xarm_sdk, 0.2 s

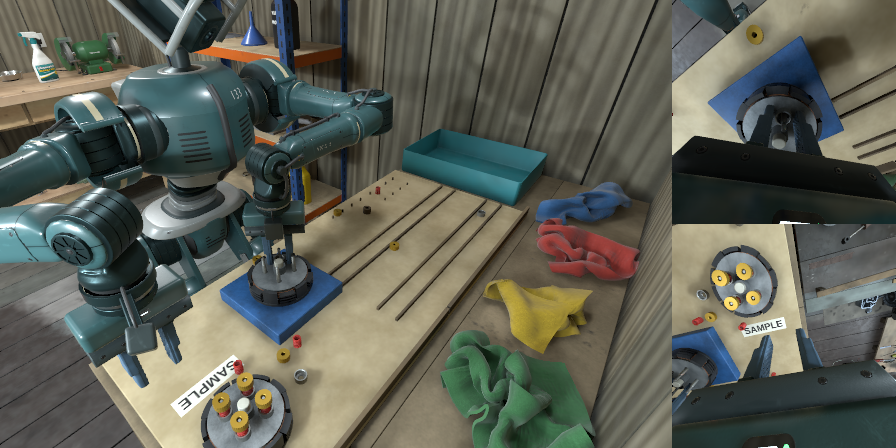R 462 -354 164, -1 -1 -100, 0 -100 1, 34. L 353 -56 93, -1 0 -100, 71 71 0, 28. Base. Camera 822 -421 567, -54 63 -56, 76 65 -1
right.set_servo_cartesian([462.4, -354.5, 164.1, 179.5, 0.6, -0.1])
right.set_gripper_position(259)
left.set_servo_cartesian([353.1, -55.8, 93.2, -179.9, -0.4, 135.1])
left.set_gripper_position(218)
base.move(0.0, 0.0, 0.0)

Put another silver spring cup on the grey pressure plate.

right.set_servo_cartesian([462.8, -354.6, 163.9, 179.5, 0.5, 0.0])
left.set_servo_cartesian([353.1, -55.8, 124.1, -180.0, -0.4, 135.1])
